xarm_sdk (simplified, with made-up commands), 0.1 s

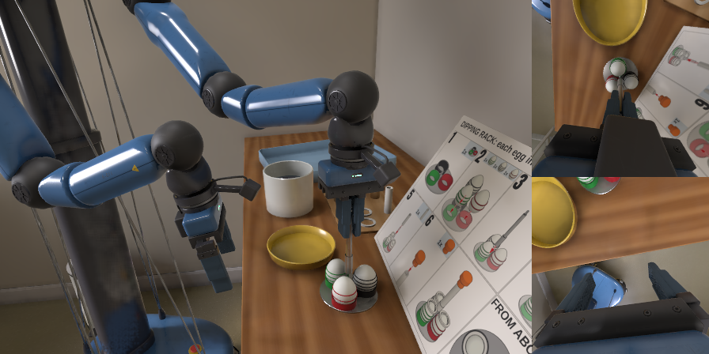R 533 -13 97, 13 14 -98, 69 -73 -1, 94. L 685 147 140, 0 0 -100, 63 78 0, 9. Base. Camera 934 -320 463, -63 67 -39, 75 66 -7
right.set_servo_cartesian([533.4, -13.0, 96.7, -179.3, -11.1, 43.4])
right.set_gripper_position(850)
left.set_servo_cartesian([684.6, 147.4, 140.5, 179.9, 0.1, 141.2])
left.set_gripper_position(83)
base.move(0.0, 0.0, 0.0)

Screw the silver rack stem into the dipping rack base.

right.set_servo_cartesian([533.3, -13.1, 96.7, -179.3, -11.1, 43.4])
left.set_servo_cartesian([684.5, 147.3, 120.7, 180.0, 0.1, 141.2])
left.set_gripper_position(60)
base.move(0.1, 0.0, 0.0)
